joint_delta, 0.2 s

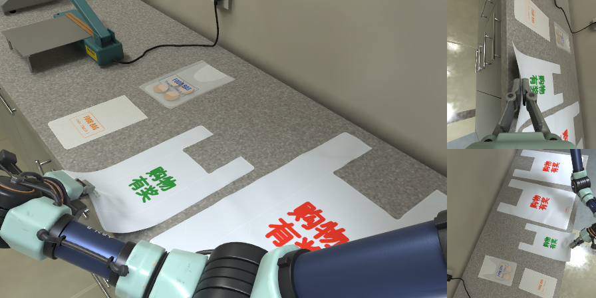R joints -33 39 66 -49 -91 14, 589 177 69, 54 -55 -64, 0 -76 65, 1. Torso joints 296. Camera 31 307 608, 59 -48 -65, -63 -78 0

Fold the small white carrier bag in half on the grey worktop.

R501499504501499497499
